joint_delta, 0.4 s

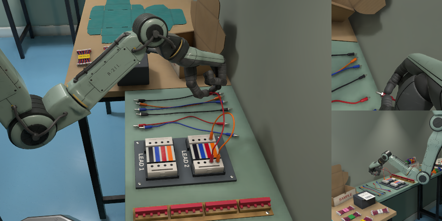R joints -24 8 115 -17 -76 -11, 612 166 106, 27 -28 -92, 89 43 13, 0, tips 22 44 128, 25 65 131, 9 54 77, -14 51 68. Torso joints 618. Base. Camera 416 -525 633, 8 77 -64, 100 -9 1

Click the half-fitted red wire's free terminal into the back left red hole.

R541447545593573298501t500508497i502493496m500500500r500500500 B500500500
